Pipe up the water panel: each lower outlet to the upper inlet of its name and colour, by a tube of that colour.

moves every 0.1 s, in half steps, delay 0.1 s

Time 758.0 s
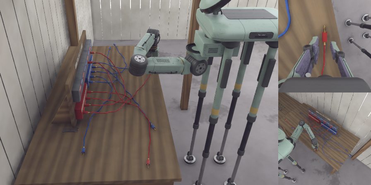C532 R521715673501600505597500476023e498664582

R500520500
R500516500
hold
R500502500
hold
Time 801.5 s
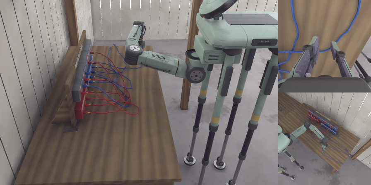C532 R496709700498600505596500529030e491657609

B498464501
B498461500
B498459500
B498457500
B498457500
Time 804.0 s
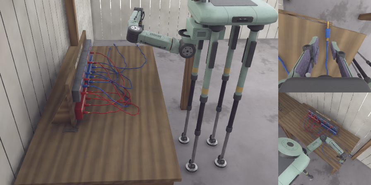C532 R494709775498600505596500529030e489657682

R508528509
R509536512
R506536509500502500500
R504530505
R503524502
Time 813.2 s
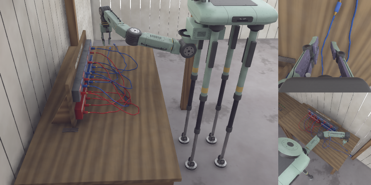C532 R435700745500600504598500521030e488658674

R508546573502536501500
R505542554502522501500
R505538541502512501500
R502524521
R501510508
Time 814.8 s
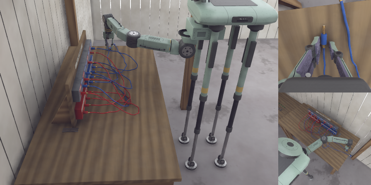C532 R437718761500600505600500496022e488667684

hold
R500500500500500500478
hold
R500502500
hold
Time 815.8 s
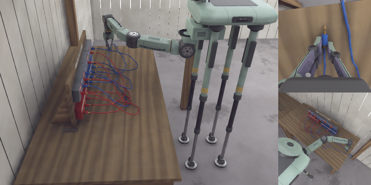C532 R437719761500600505600500496012e488668684

hold
R501482498
R500462493500498500500e501472498
R504446478500492500500
R507440458500484500500
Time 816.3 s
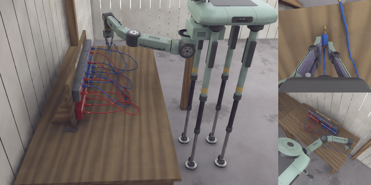C532 R437714760500600505600500498012e488665684

R512434434501476498500
R515432416500470497500
R518432406500466497500e509462412
R517432403498464499500e517460408
R518432402498464499500e521460416
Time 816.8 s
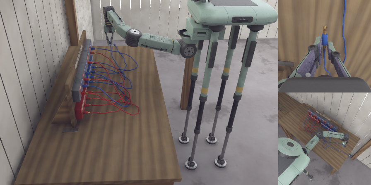C532 R442694737498600505596501526012e490654660

R518430399500462497500
R518432396500460497500
R516438395498460499500e533468422
R511448391498458499500e539466424
R504458384498452499500e543476422
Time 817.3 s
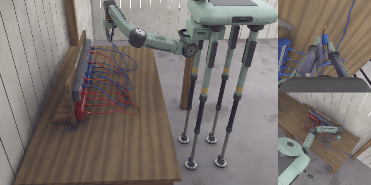C532 R446679713496600504583501556012e496647642

R498476382500450497500e542488427
R493488382500448497500e541494431
R489492377498446499500e545494433
R490494380500446500500e544494441
R489496377499446502500e546494445
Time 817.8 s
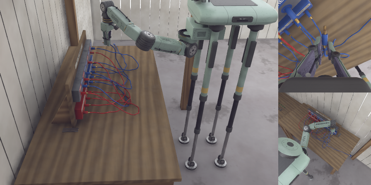C532 R445673681496600503547500588012e508643623

R489496377498446499500e543496452
R490496383498448499500e540496460
R487500393498452499500e533496469
R476512415499462502500
R464524441499474502500
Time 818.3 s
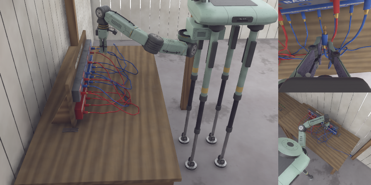C532 R442673650495600501501500600012e519642610

R462530467498486499500
R467528488
R481516498
hold
hold
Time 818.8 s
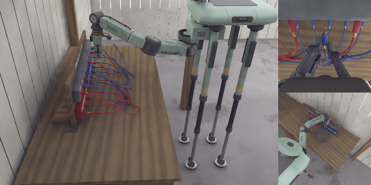C532 R434679643496600500492500600012e516646611

R494498501499498502500
R487500500
R483500500500498500500
R481500498
R481500498
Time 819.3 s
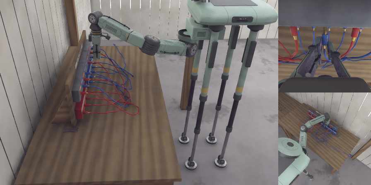C532 R431679643495600499491500600012e515646613

R481500498500498503500
R480500500499498504500
R477500498498498506500e496494509
R476500499e496494509
R477500498500500507500e495498506
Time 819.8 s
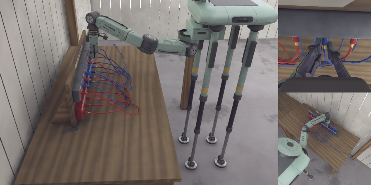C532 R428679643496600499490501599012e512646616

R474500498e496500505
R474500498
R474502498
hold
hold
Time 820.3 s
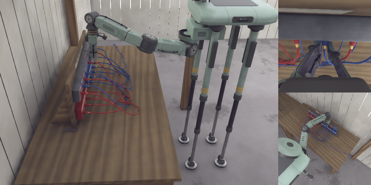C532 R427679643496600499490501600012e511646617

hold
R488500499501500506500
R496500499500500503500
R503498500500500500500
R506498499
R507498500501500498500
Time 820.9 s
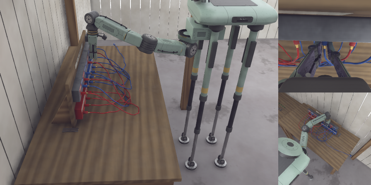C532 R427679643495600499490500600012e511646617

hold
hold
R507498500500500497510
R507498500500500497508
hold
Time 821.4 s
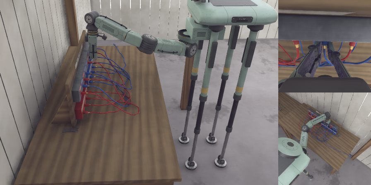C532 R427679643496600499490500599016e512646617

hold
R503492502500500500510
R510474507500502500500
R516462522500506500500
R517460548500512500500e498476516
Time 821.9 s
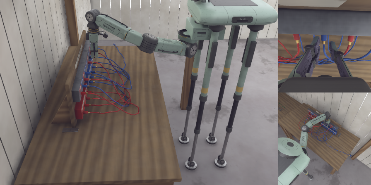C532 R429674645496600499492500600030e512644617

R515468576500520500500e492478524
R515478601500526500500e479484534
R513486617500532500500e473492542
R511496623500534500500e469496549
R511506623501532498500e466504552
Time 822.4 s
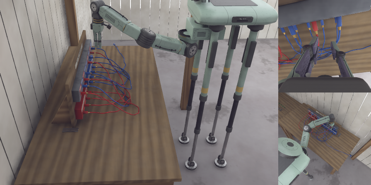C532 R433668668496600500514501599030e509640624

R513518627501534498500e465508554
R512530624500534500500e468512553
R510540617502530501500e468516553
R510542617502530501500e470518557
R512544618502532501500e468522563
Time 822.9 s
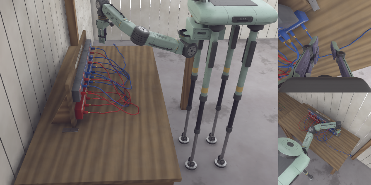C532 R436676701496600501542500591030e500642639

R510544617502532501500e469526569
R510544617502532501500e472524574
R510544617500530500500e479518582
R510544617500530500500
R510544620502532501500
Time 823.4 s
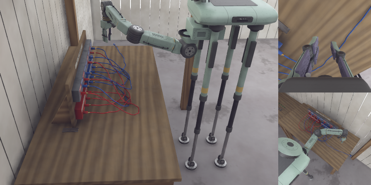C532 R439689737497600502569501572030e491649664

R512544618502532501500
R510544620502532501500e498522603
R510544617502530501500e508520600
R510544617502530501500e515522611
R511544613502530501500e521526616
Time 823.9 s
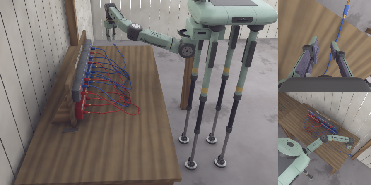C532 R441699765498600504586500552030e490655685

R509542599502524501500e530522604
R507542585502520501500
R504540565502512501500
R502536544502506501500
R499526524
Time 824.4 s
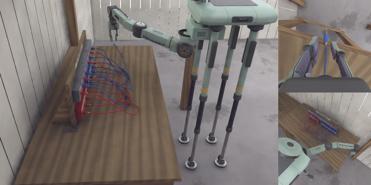C532 R443712789499600504594499535030e500662716

hold
hold
hold
hold
R499514504500500500492
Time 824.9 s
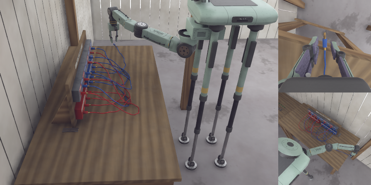C532 R443713790499600505594500535030e500663718

R500526507500498500500
R501532506
R500530503
R499526502
R500520503
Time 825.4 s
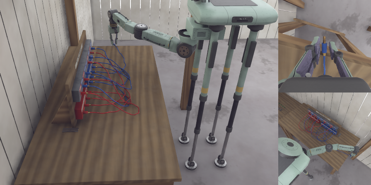C532 R443720791499600505593500536022e500666718

R500510500
hold
hold
R500500500500500500478
hold
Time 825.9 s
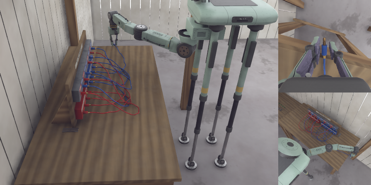C532 R443722791499600505593500535022e500668718

hold
hold
hold
hold
hold
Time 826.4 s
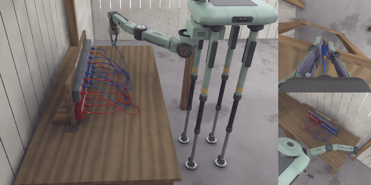C532 R443722791499600505593500535012e500668718

hold
hold
hold
R500478500
R502460497
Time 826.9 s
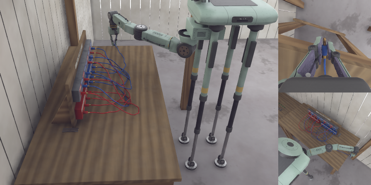C532 R443722791499600505593500535012e500668718

R511468476
R518490449e452488400
R520504440
R518512456
R511516476
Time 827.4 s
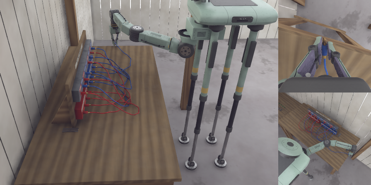C532 R447717782498600505593500536012e493664702

R503512490
R501506496500500500512
hold
hold
hold
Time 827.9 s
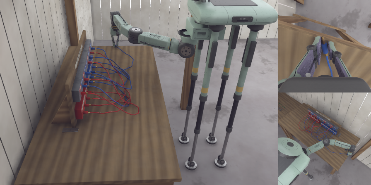C532 R448719780498600505594500535020e491666697

hold
hold
R502500494
R508500483
R509500474
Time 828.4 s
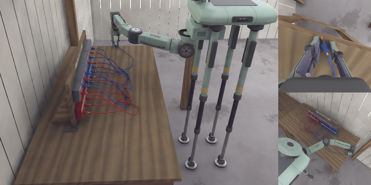C532 R448719779498600505594500535024e491666697

R509500472
R507502478
R506502489
hold
R500502500
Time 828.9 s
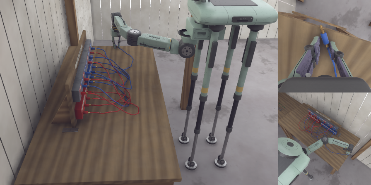C532 R450719774498600505594500535024e489666689

hold
R500502500500494500500
R500502503500486500500
R502502504500482500500e501492506
R502502507500480500500
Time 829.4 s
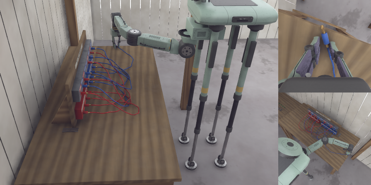C532 R450719774498600504590500543024e489665689

R504502505500484500500
hold
R502500501501496498500
hold
R500502500500500500476
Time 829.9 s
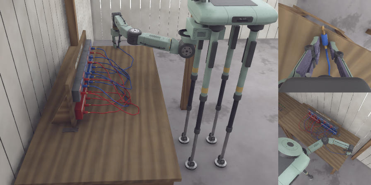C532 R451719775498600504586500550024e489665690

hold
hold
hold
R500500500
hold
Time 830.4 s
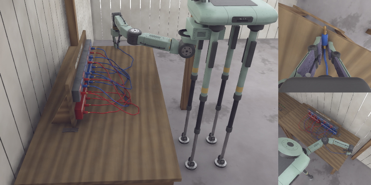C532 R451719775497600504587500550012e489665690

hold
hold
hold
hold
hold
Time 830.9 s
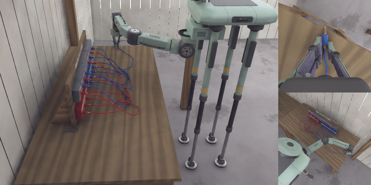C532 R450719775497600504587500550012e489665690

hold
R500480497
R499462492500498500500
R499448472500494500500
R498444449500490500500
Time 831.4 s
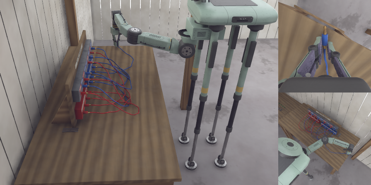C532 R450714773497600504586500551011e489663689

R496442425500486500500e497466428
R497444408501482498500e498464416
R495444396500480497500e504468408
R494444391500480497500e509472407
R494444388498478499500e515474406
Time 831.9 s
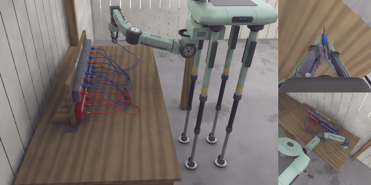C532 R449697747496600505576500565011e490653664

R495444386498478499500e520474410
R495444389498478499500e525472416
R495444389498478499500e530472420
R494442388498478499500e535472423
R495444386500478500500e537474427
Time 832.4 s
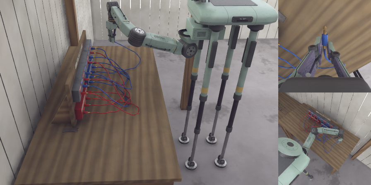C532 R448683720495600503563500578011e495647646

R495448386500478500500e539478431
R494450384498476499500e541480435
R494460381498476499500e542486437
R494476381498476499500e542494437
R493490375500476500500e546498435
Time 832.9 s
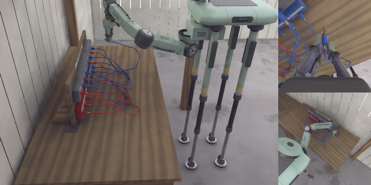C532 R447670686495600502542500591011e508642623

R493500375500476500500
R493504372498476499500
R494506374498476499500e544508448
R493506375499476502500e546504452
R494506374499474502500e544506458
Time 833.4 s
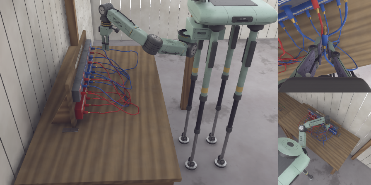C532 R446671655495600502523500597011e518644611

R495506376500476500500e538508466
R493506375498476499500e533506472
R491506381497476500500e526504479
R490510390497478500500e519506484
R479518407499482502500e503510492
